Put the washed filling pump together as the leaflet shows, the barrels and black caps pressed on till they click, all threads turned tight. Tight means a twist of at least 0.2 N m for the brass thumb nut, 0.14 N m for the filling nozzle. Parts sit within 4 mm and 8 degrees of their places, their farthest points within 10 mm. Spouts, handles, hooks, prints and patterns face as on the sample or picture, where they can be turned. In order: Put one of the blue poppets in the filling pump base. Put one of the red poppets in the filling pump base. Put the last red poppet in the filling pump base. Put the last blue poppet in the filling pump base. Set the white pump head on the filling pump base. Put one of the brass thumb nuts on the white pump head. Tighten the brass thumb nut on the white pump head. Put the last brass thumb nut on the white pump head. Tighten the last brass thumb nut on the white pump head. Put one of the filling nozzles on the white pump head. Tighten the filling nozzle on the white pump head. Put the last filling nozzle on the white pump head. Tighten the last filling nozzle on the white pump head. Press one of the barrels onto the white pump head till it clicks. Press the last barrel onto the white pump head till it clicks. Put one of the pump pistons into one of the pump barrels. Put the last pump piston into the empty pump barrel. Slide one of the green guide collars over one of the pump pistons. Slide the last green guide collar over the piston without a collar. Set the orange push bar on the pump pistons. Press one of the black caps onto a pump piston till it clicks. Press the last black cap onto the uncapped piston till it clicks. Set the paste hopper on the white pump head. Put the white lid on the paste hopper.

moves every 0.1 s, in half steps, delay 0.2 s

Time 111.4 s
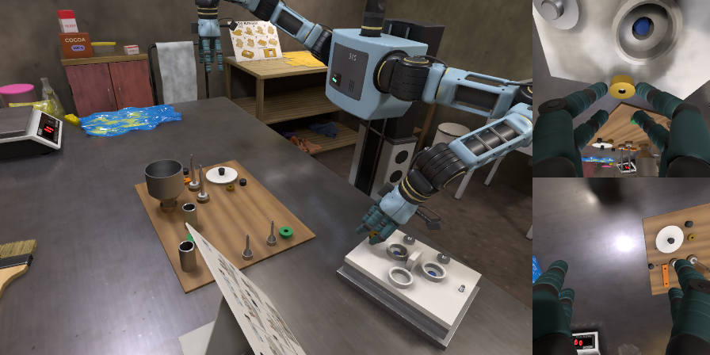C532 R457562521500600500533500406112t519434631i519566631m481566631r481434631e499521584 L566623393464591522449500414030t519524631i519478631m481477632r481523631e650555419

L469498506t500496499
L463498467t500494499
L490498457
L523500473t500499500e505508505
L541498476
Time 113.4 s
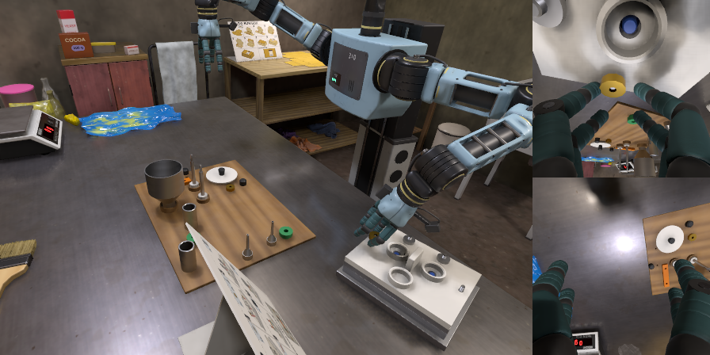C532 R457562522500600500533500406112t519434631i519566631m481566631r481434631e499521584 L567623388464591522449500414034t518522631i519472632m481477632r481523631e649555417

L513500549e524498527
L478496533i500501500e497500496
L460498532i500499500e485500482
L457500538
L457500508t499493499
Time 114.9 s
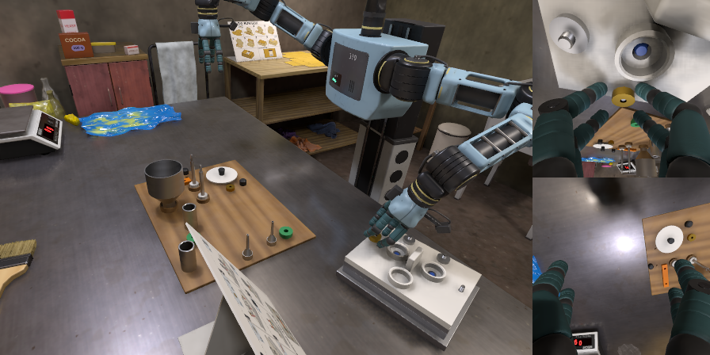C532 R457562521500600500534500406112t519434631i519566631m481566631r481434631e499521584 L570623393464591521449500414030t519525631i519479631m481477632r481523631e653555422

L459500538
L457500508t499493499
L461498467t500491499i500499500
L490498457
L523500475t500499500
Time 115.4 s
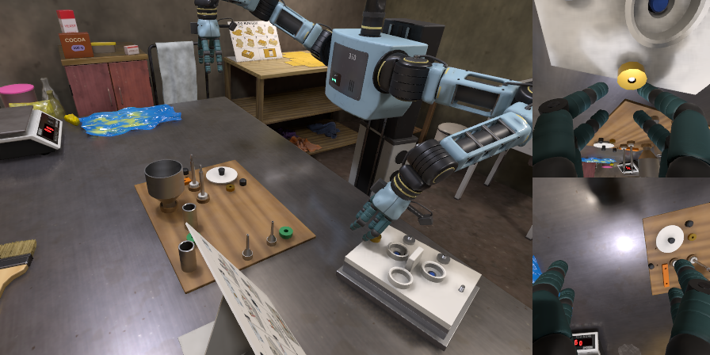C532 R457562522500600500533500406112t519434631i519566631m481566631r481434631e499521584 L561623395464591522449500414028t518522631i519478631m481477632r481523631e648555416

L534500499t500502500
L530498510i500504499
Li500505499
L505498507
Li500501500
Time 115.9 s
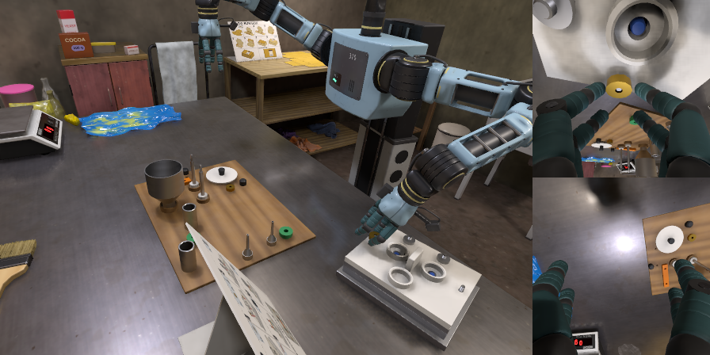C532 R457562521500600500534500406112t519434631i519566631m481566631r481434631e499521584 L565623392464591522449500414029t518522631i519477631m481477632r481523631e650555418

hold
hold
L505498507
L506498515e507508509
L498498533
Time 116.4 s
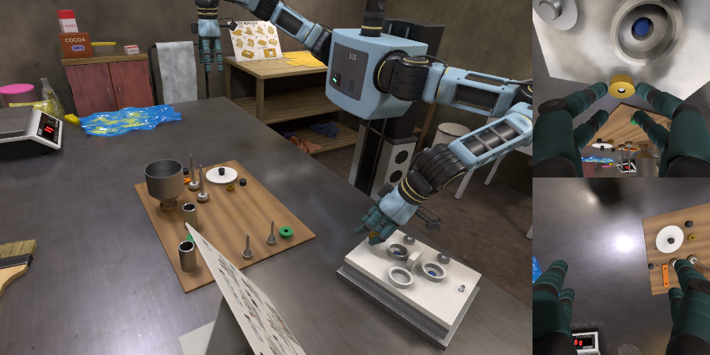C532 R457562521500600500533500406112t519434631i519566631m481566631r481434631e499521584 L566623393464591522449500414029t518523631i519478631m481477632r481523631e650555418

L485498540
L469498506t500496500
L463498467t500493499
L488498457
L522500471t500499500
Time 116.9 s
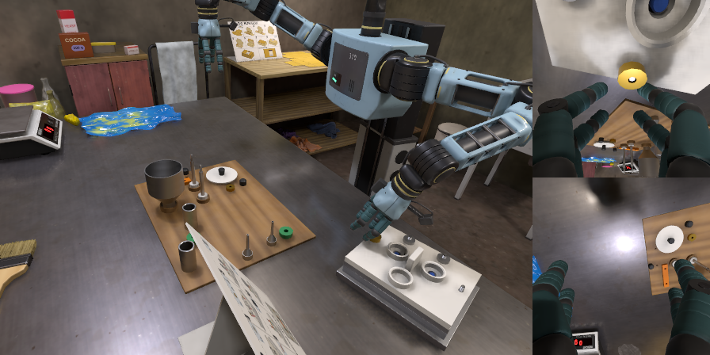C532 R457562522500600500533500406112t519434631i519566631m481566631r481434631e499521584 L561623394464591522449500414029t518523631i519478631m481477632r481523631e648555416

L541500474t500501500
L544498470
L544500498i500508499e524506527
L541500537i500510498
L512500547i500506499
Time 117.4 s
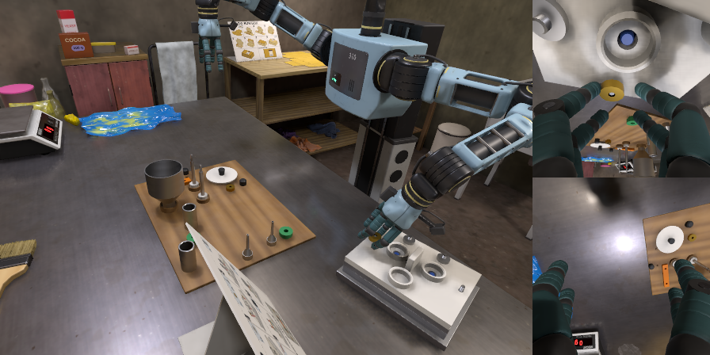C532 R457561522500600500533500406112t519434631i519566631m481566631r481434631e499521584 L568623388464591522449500414032t518522631i519474632m481477632r481523631e649555418

L481498535i500501500
L462498531i500499500
L459500538
L457498508t499493499
L461498469t500492499i500499500
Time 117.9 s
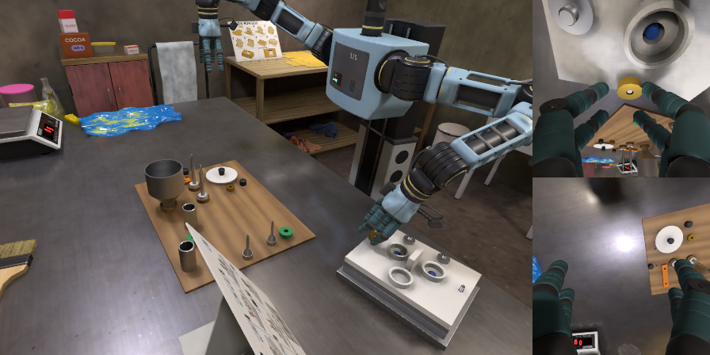C532 R457562521500600500534500406112t519434631i519566631m481566631r481434631e499521584 L565623396464591521449500414034t519528632i519478631m481477632r481523631e651555419

L490498457e476508475
L523500475t500499500e503508504
L534498499t500501500
L530498510
Li500505499
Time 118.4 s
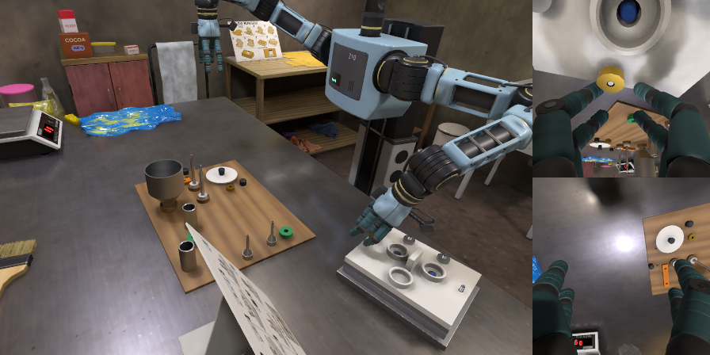C532 R457562521500600500533500406112t519434631i519566631m481566631r481434631e499521584 L564623392464591522449500414031t519521631i519474632m481477632r481523631e648556417

Lt500501500
Li500501500
hold
hold
L503498504500504500500
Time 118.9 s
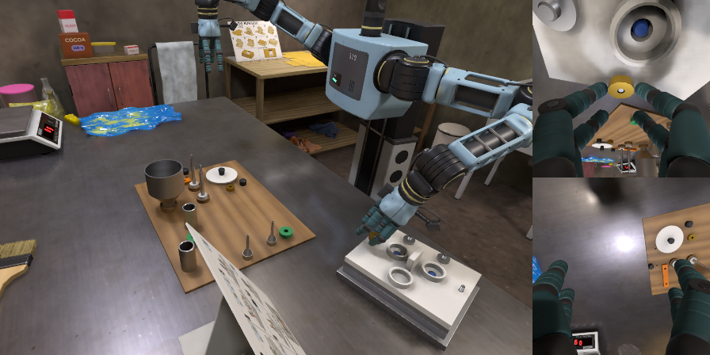C532 R457562521500600500534500406112t519434631i519566631m481566631r481434631e499521584 L565623392464591522449500414029t519523631i519477631m481477632r481523631e650555418

L503498504500508500500t500495500i500505500m500506500r500495500
L503498504500508500500
Lt500495500i500505500m500506500r500495500
Lt500501500i500500499m500506500r500495500
Lm500506500r500495500
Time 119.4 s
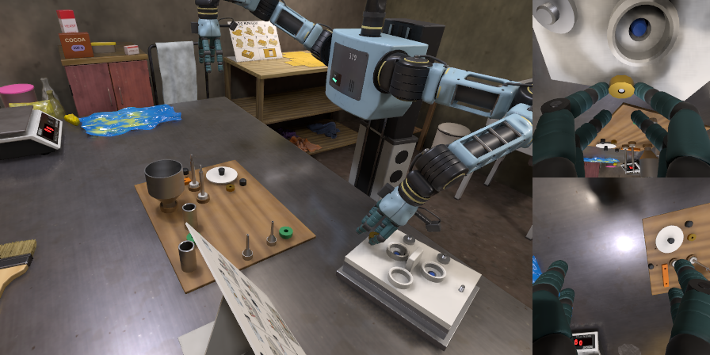C532 R457562521500600500533500406112t519434631i519566631m481566631r481434631e499521584 L566623392465591523445500416024t519520631i519480632m481482632r481518631e649555418

Lm500506500r500495500
Lm500506500r500495500
Li500499501m500506500r500495500
Lm500506500r500495500
L500498502m500505500r500495500
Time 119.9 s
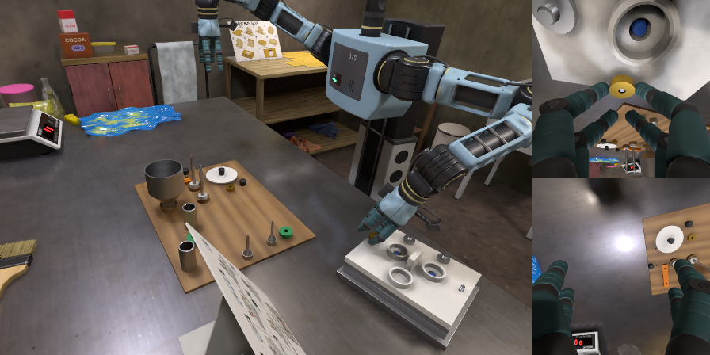C532 R457562521500600500533500406112t519434631i519566631m481566631r481434631e499521584 L566623393465591523445500416027t519522631i519479631m481492632r481511631e649555418

Lr500495500
Lt500492498i500511497m500510495r500491496
Lt500480492i500530487m500528482r500474484
Lt500470484i500542473m500540466r500462468
L501498504498502500500t500468482i500544468m500541461r500460463
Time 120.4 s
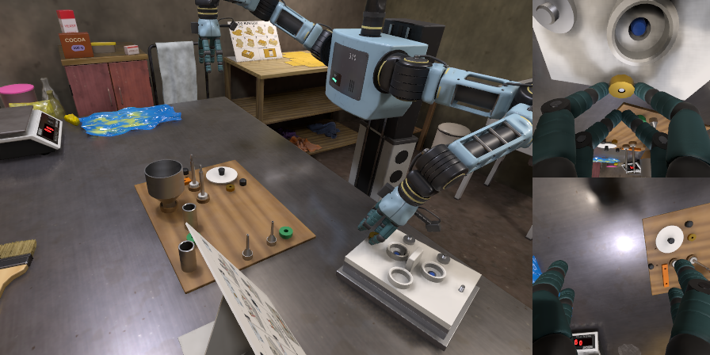C532 R457562521500600500533500406112t519434631i519566631m481566631r481434631e499521584 L565623393465591523445500416022t519519631i519481631m481496631r481506631e649555418

L503498504498516500500i500544468m500541462r500460464
L505498505500532500500t500470483
L505498505500542500500
L505498505500546500500
L505498505500546500500e477510479
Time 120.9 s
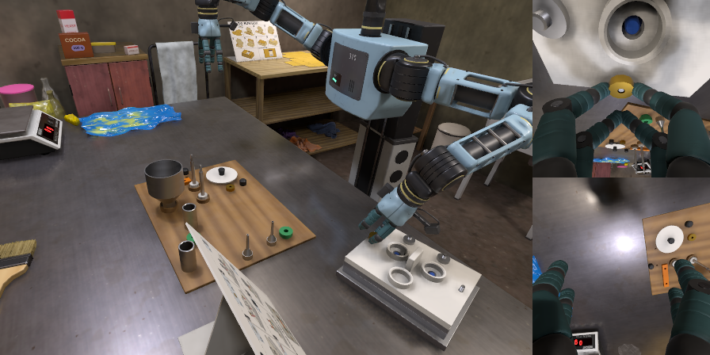C532 R457562521500600500533500406112t519434631i519566631m481566631r481434631e499521584 L566623393469591528433500426020t519518630i519482631m481496631r481505630e647555416

L505498505500546500500
L507498505500546500500
L507498505498544500500
L505498505498536500500
L505498503500526500500
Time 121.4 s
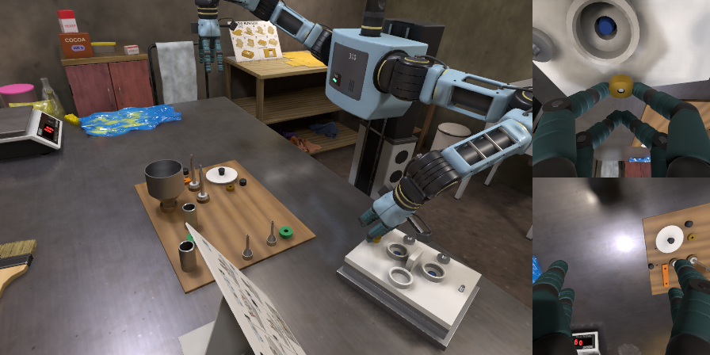C532 R457562521500600500533500406112t519434631i519566631m481566631r481434631e499521584 L567623394480591537412500453020t519518630i519481631m481496631r481505630e642556411

L505498503500520500500
L505498503500518500500
L505498503498516500500
L505498503500518500500
L505498503500526500500
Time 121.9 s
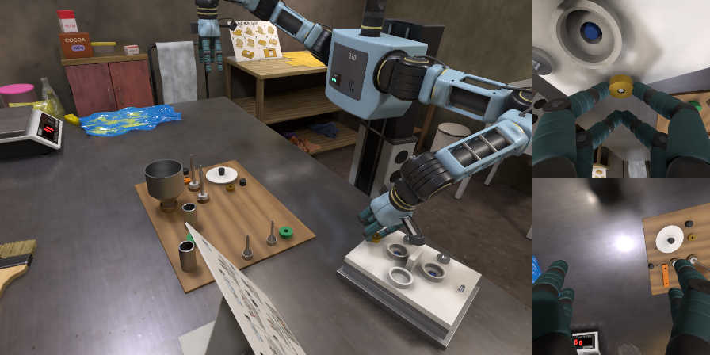C532 R457562521500600500533500406112t519434631i519566631m481566631r481434631e499521584 L567623394487591540405500468020t519518630i519482631m481496631r481505630e640556409

L506498503500536500500
L506498503498542500500
L506498503498546500500
L506496503500546500500
L506498501500546500500
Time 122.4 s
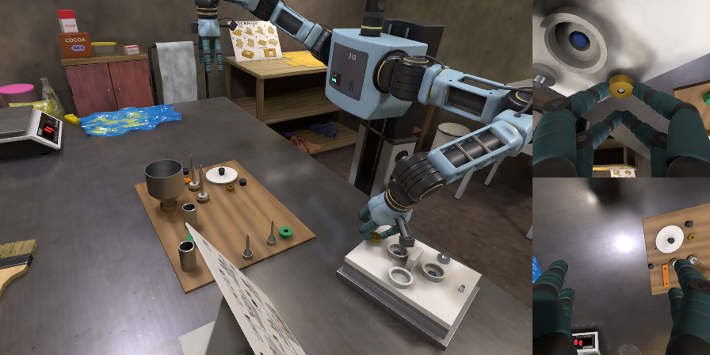C532 R457562521500600500533500406112t519434631i519566631m481566631r481434631e499521584 L568623394499591542400500498020t519518630i519482631m481496631r481505630e636555406

L506498501500546500500
L506498501500546500500e478504489
L506498501500536500500
L504498501500526500500
L502498502500498500500
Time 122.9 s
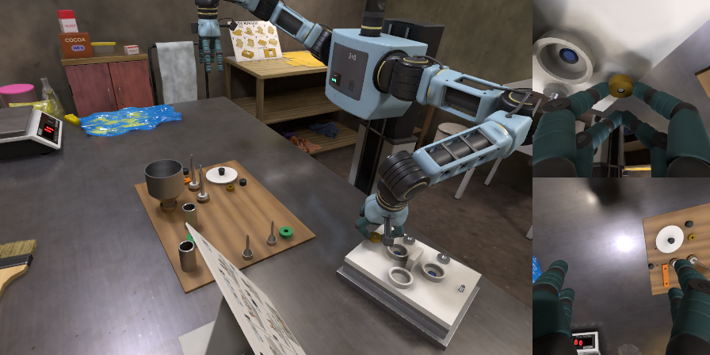C532 R457562521500600500533500406112t519434631i519566631m481566631r481434631e499521584 L570623394512590541404500529020t520518630i519481631m481496631r481505630e631556404

Lt499471484i501545467
hold
hold
hold
L502498502500510500500i501544467
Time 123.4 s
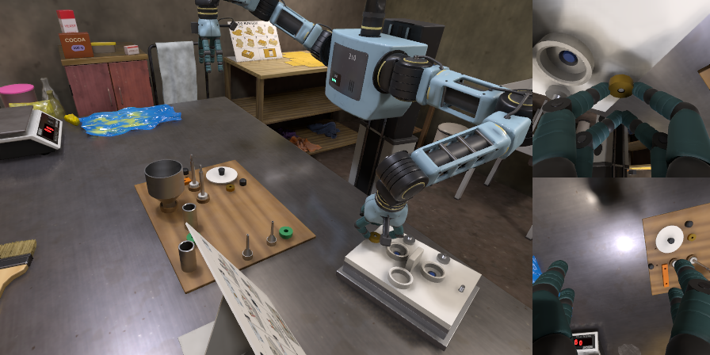C532 R457562521500600500533500406112t519434631i519566631m481566631r481434631e499521584 L569623394511590541403500526020t520518630i519482631m481496631r481505630e631556404

L502498502500518500500i501545467
L504498501498526500500i501545467
L504498501498528500500t498471485i502545467
L504498501500528500500i502545467
L504498501500528500500i502545467
L504498501500522500500i502545467
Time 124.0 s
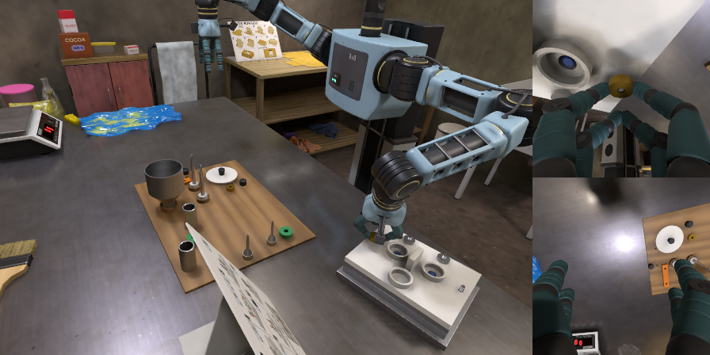C532 R457562521500600500533500406112t519434631i519566631m481566631r481434631e499521584 L570623394518590539409500541020t520518630i519481631m481496631r481505630e629555402

L504498501500516500500i502545467
L502498500500512500500i502545467
L500498498498512502500t500471485i502544467
L500498498498510502500i502544467
L500498498498510502500i502544467
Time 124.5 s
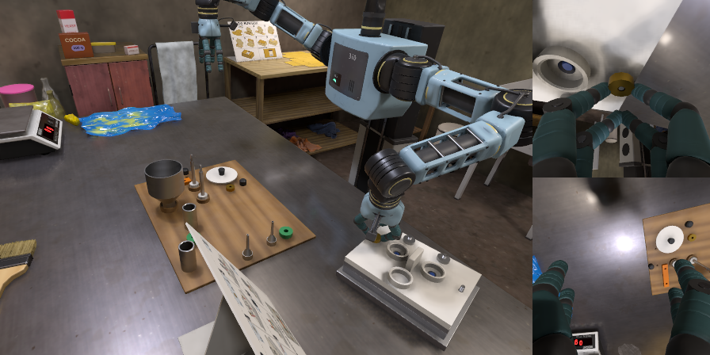C532 R457562522500600500534500406112t519434631i519566631m481566631r481434631e499521584 L571623394523590537415500552019t518518630i519482631m481496631r481505630e627555402

L499498496500516500500i502544467
L499498496500520500500i502544467
L499498496500516500500i502544467
L499498496498510502500i502544467
Li502544467
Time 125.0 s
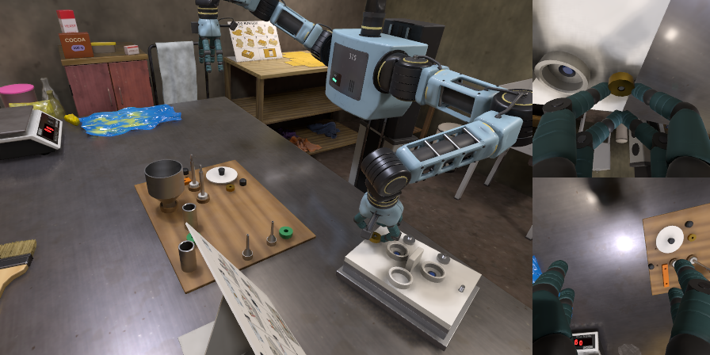C532 R457562522500600500534500406112t519434631i519566631m481566631r481434631e499521584 L571623394527590534421500561019t519518630i519482631m481496631r481505630e626555401

Li502544467
Li502544467
L500500500500500500500i502544466
Li502544466
Li502544466
Li502544466
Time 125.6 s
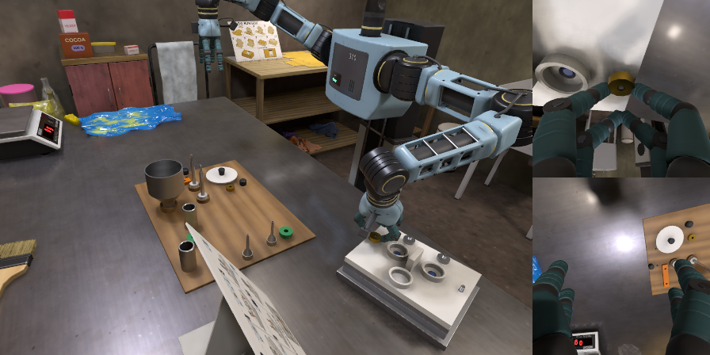C532 R457562521500600500533500406112t519434631i519566631m481566631r481434631e499521584 L572623394527590534421500562019t519517630i519482631m481496631r481505630e626555401

Lt500475488i502540473m500537469r500464471
L498498498498500502500t500489496i501519492m500518490r500483491
L497498496498498502500t500501500i500499500m500499500r500501500
L495498495t500503500i500497500m500496500r500504500
L497498496t500504500i500496500m500494500r500506500
L498498500500498500500t500510501i500492500m500481500r500518500
Lt500511501i500492500m500481500
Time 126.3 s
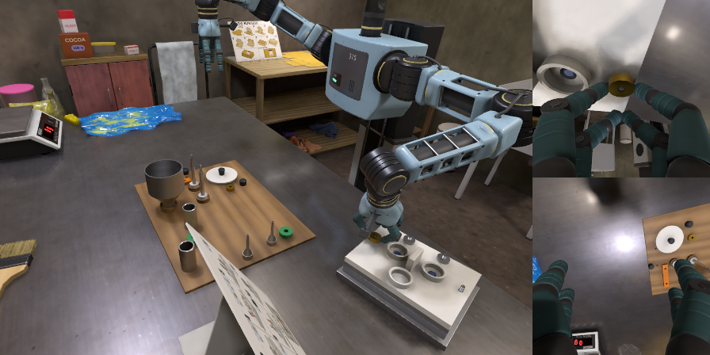C532 R457562521500600500533500406112t519434631i519566631m481566631r481434631e499521584 L571623393526590534421500561028t519522630i519478631m481491631r481511631e626555401

L503498504t500505501i500496500
Lt500497500
L495484507500496500500i500498500
L484468512500492500500t500497500m500499500
L454464532502482500500i500499500m500501500
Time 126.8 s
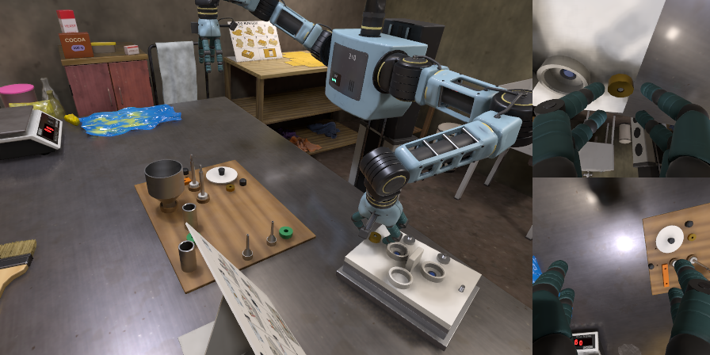C532 R457562521500600500533500406112t519434631i519566631m481566631r481434631e499521584 L571623394526590534420500560037t519527631i519474631m481474631r481526631e626555401

L425474557504474497500t500503500i500498500m500498500r500503500
L403490574506470497500i500499500
L396500579506468497500t500502500r500502500
L394506581506468499500
L394508581504468499500
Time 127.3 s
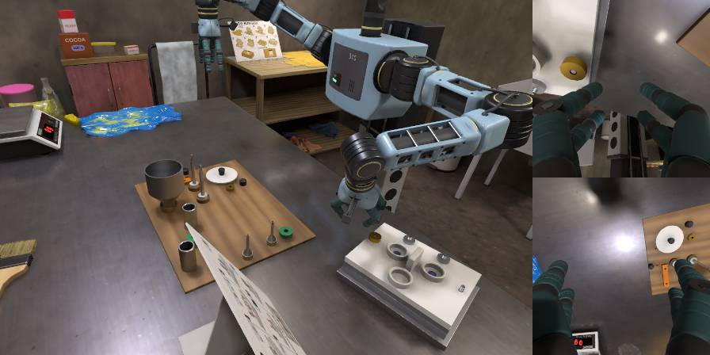C532 R457562521500600500533500406112t519434631i519566631m481566631r481434631e499521584 L554618405521589540411500545040t519528631i519472631m481472631r481528631e617555398

L394508581504468499500
L392508581506466499500
L392506581506466501500e417504495
L392508581506466501500e417504501
L392508581504468501500e416504505
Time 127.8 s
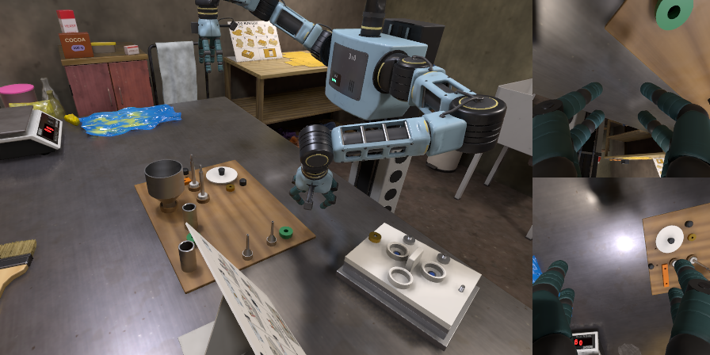C532 R457562521500600500533500406112t519434631i519566631m481566631r481434631e499521584 L530620423512587548402501522040t519528631i519472631m481472631r481528631e599557395

L392508579504468501500e413504510
L392508579505466503500
L392506579505466503500
L394506579506466503500
L394508579506466503500
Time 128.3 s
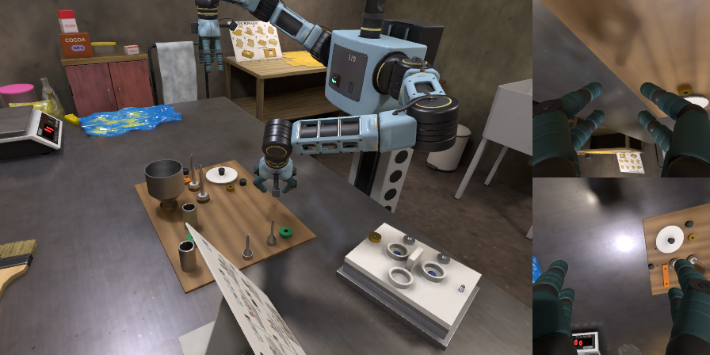C532 R457562521500600500534500406112t519434631i519566631m481566631r481434631e499522584 L506622441499585552400501497040t519528631i519472631m481472631r481528631e580558398

L394514579506466503500
L393518577505466503500
L410526567505468503500
L430534552503470504500
L460530532503478504500
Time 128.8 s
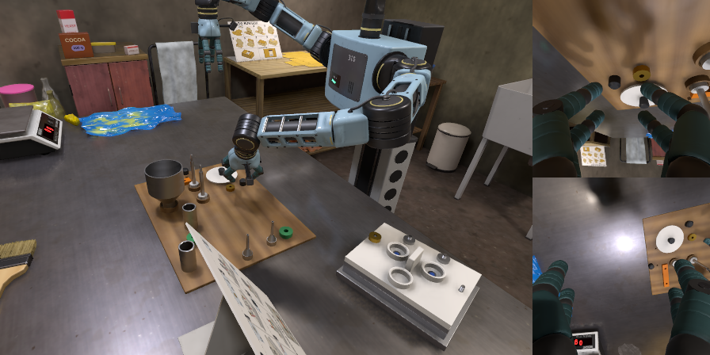C532 R457562521500600500533500406112t519434631i519566631m481566631r481434631e499522584 L482625457486583554404501473040t519528631i519472631m481472631r481528631e562561406

L482516513
L496506503
hold
hold
hold
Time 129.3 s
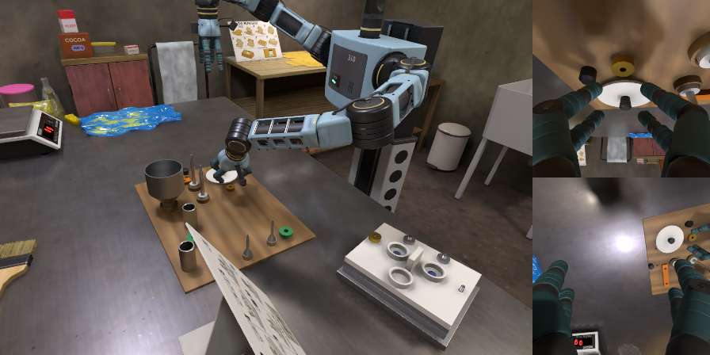C532 R457562521500600500533500406112t519434631i519566631m481566631r481434631e499522584 L477629461480582553407500464040t519528631i519472631m481472631r481528631e558563409

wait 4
L500514500
L500528498
L500538500
L502536500
L502524500
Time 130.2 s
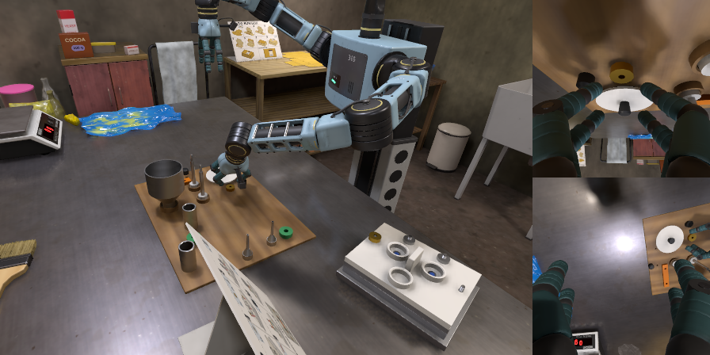C532 R457562521500600500533500406112t519434631i519566631m481566631r481434631e499522584 L476634461480582553407500464040t519528631i519472631m481472631r481528631e558565410

L502510500
hold
Lt500495500i500505500m500505500r500495500
hold
Lt500495500i500505500m500505500
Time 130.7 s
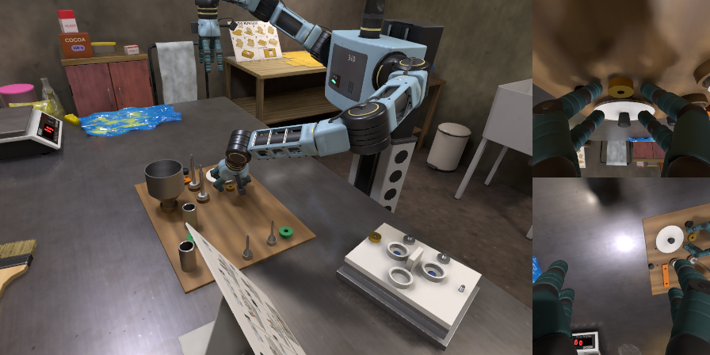C532 R457562521500600500533500406112t519434631i519566631m481566631r481434631e499522584 L476637461479582553407500464036t519526631i519474631m481474631r481526631e557567410

Lt500496500i500505500m500505500r500495500
Lt500496500i500505500m500505500r500495500
Lt500496500i500505500m500505500
Lt500498500i500499500m500505500r500496500
Lt500501500i500499500m500505500r500496500
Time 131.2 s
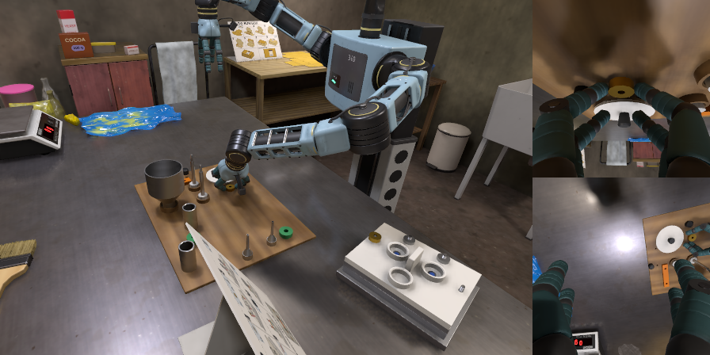C532 R457562521500600500533500406112t519434631i519566631m481566631r481434631e499522584 L476637461479582553407500464025t519521631i519479631m481481631r481520631e557567410

Lm500505500r500496500
Lm500505500r500496500
Lm500505500r500496500
Lm500505500r500496500
Lm500505500r500496500
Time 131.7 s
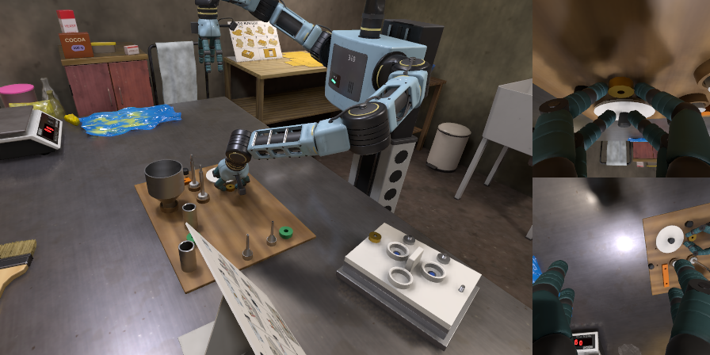C532 R457562521500600500533500406112t519434631i519566631m481566631r481434631e499522584 L476637461479582553407500464027t519522631i519478631m481488631r481515631e557567410

Lm500505500r500496500
Lm500505500r500496500
Li500501500m500502500r500501500
Lt500494499i500509498m500507497r500494498
Lt500491497i500513496m500510494r500490495
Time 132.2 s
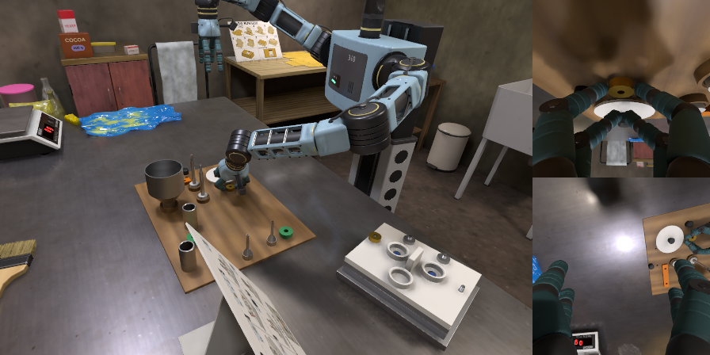C532 R457562521500600500533500406112t519434631i519566631m481566631r481434631e499522584 L476637461479582553407500464027t519522631i519478631m481494631r481510631e557567410

Lt500492498m500509495
L502492502i500512496m500509496r500490496
L502486502t500493498m500509496
L502478500t500492498i500513496r500490496
L502476500m500510495
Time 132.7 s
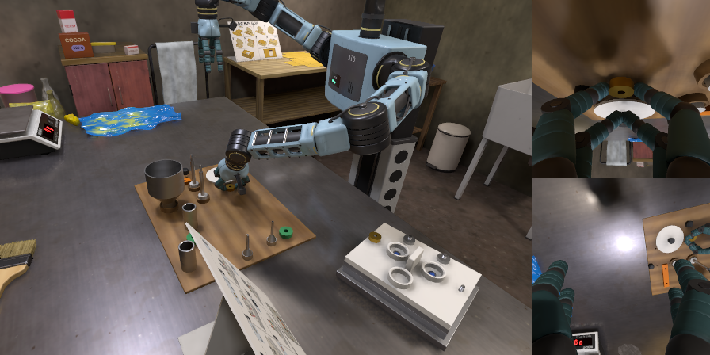C532 R457562521500600500533500406112t519434631i519566631m481566631r481434631e499522584 L476636461479582553407500464023t519520631i519480631m481496630r481508630e557566410

L502480500t500491497i500514495r500489495
Lm500511494
Lm500512494r500488495
Lt500491497i500515495r500488494
hold
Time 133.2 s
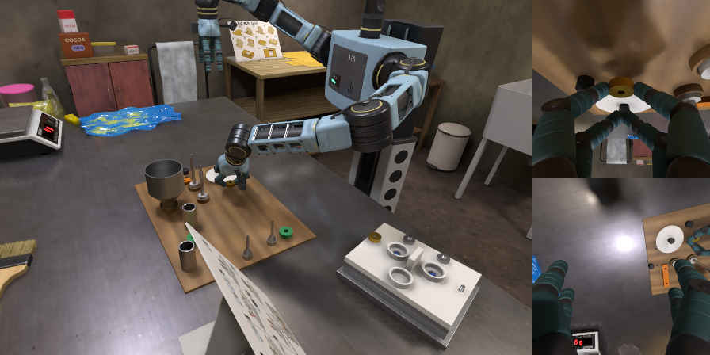C532 R457562521500600500533500406112t519434631i519566631m481566631r481434631e499522584 L476633461479582553407500464022t519519631i519481631m481496630r481507630e558565409

L504496499t500490497i500516494m500513493r500487494
L518484487500496500500i500517494m500514493
L538470471500492500500t500489496r500486493
L566466449500488500500i500518493m500514492
L586466432500488500500t500488496i500519493m500516491r500484492
L598474420500486500500t500487495i500522491m500518489r500482490e612472450
L604476417500486500500t500485494i500524490m500520488r500480489
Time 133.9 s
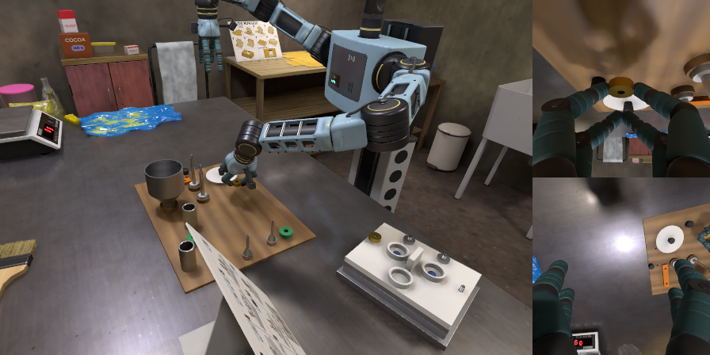C532 R457562522500600500533500406112t519434631i519566631m481566631r481434631e499522584 L486628453476582552409500458022t519519630i519481631m481496630r481507630e570561402

L604480417500486500500i500524489
L604480417500488498500
L604480417502488498500
L604480417502488498500
L604480417500486498500
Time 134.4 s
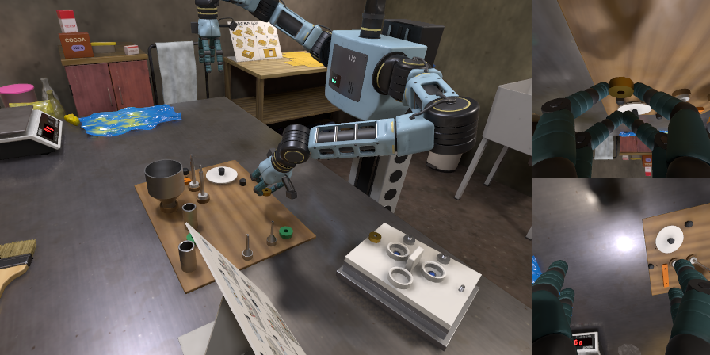C532 R457562521500600500534500406112t519434631i519566631m481566631r481434631e499522584 L510622432469582548415499447021t519518630i519481631m481497630r481507630e598558395

L604480417500486498500
L604480417500486498500
L604480419500488500500
L604480417500488500500
L604480419500488498500
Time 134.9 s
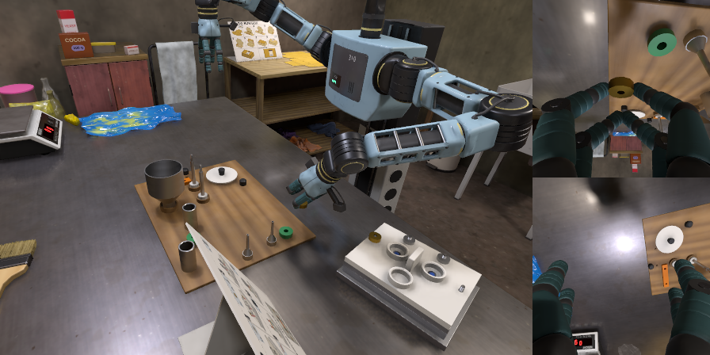C532 R457562521500600500534500406112t519434631i519566631m481566631r481434631e499522584 L530619415465582545421499439021t519518630i519481631m481497630r481507630e624556400

L604480417500486498500
L604480417500486498500
L604480417500486500500
Re498500498 L604480417500486500500e545500536
L604480417500486498500e535502532
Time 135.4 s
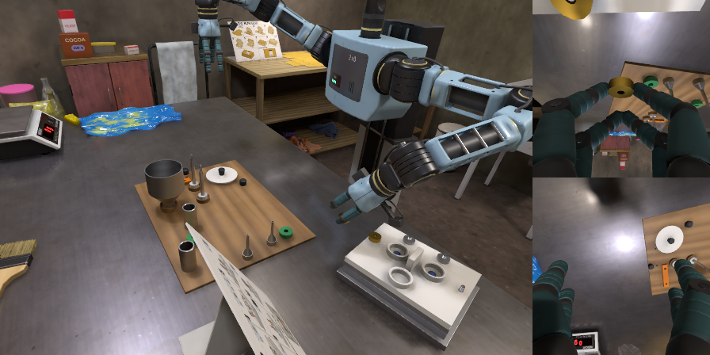C532 R457562521500600500534500406112t519434631i519566631m481566631r481434631e499522584 L553614396460582541428499431021t519518630i519481631m481497630r481507630e641554410

L604480417500486498500e528504526
L604480419500486498500e521500519
L604482417500486500500e514500514
L604484417500486500500e507498507
L604488417500486500500e498502498
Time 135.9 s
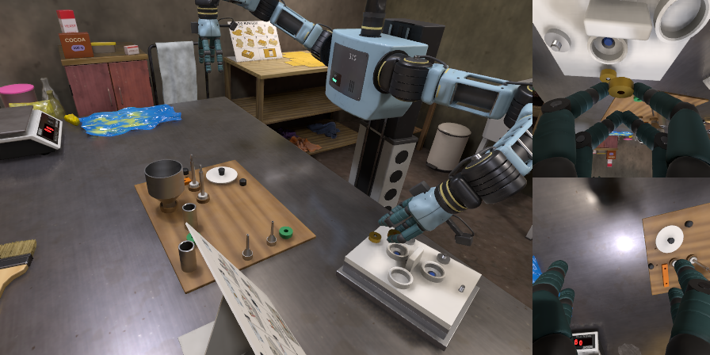C532 R457562521500600500533500406112t519434631i519566631m481566631r481434631e499521584 L575610378456582537436500424021t519518630i519481631m481497630r481507630e648555416

L602500418500484498500e491502491
L596514422500484498500e484504486
L576536439500484498500e481508482
L553548460498486498500e486510486
L528538480e493510495
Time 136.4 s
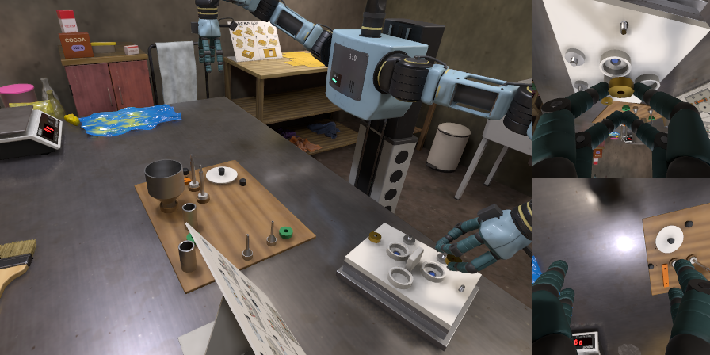C532 R457562521500600500533500406112t519434631i519566631m481566631r481434631e499522584 L596612360452581532445501416021t519518630i519481631m481497630r481507630e646556415

L511518494e498506498
Le497500496
hold
hold
L502500502
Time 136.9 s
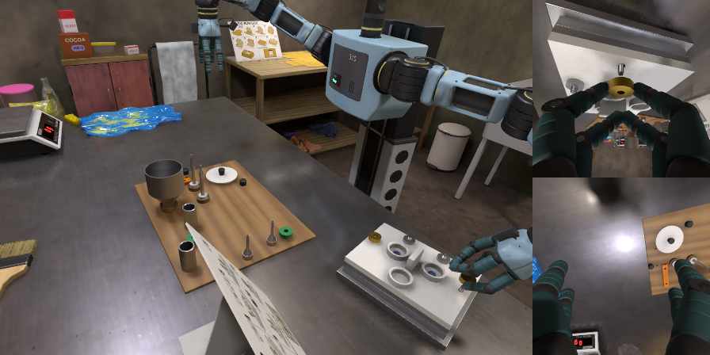C532 R457562521500600500533500406112t519434631i519566631m481566631r481434631e499521584 L600617357451582530448500414021t519518630i519481631m481497630r481507630e645557414

L502504502
L500508502
L501510504
L501510504502500500500
L501510504
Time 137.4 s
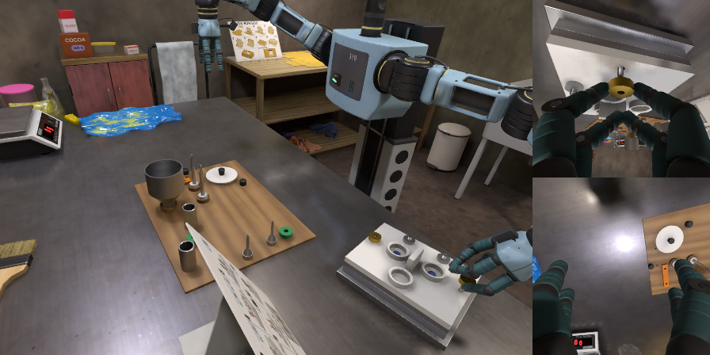C532 R457562521500600500533500406112t519434631i519566631m481566631r481434631e499521584 L600619357451582530448500414021t519518630i519481631m481497630r481507630e645557414

L500512502
L502512502
L502512502
L502510502
L500510502
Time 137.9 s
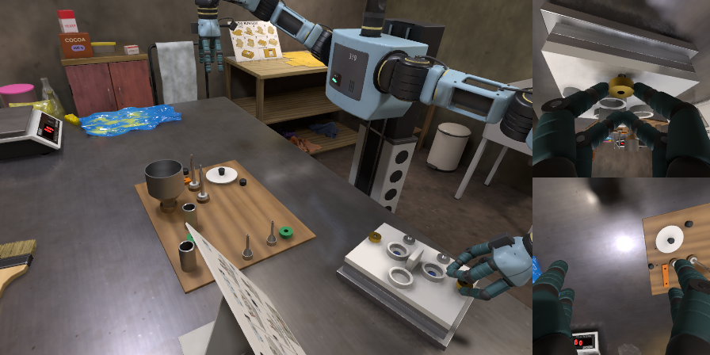C532 R457562521500600500533500406112t519434631i519566631m481566631r481434631e499521584 L600622357451582530448501414021t519518630i519481631m481497630r481507630e644557413

hold
L502498502
hold
hold
hold
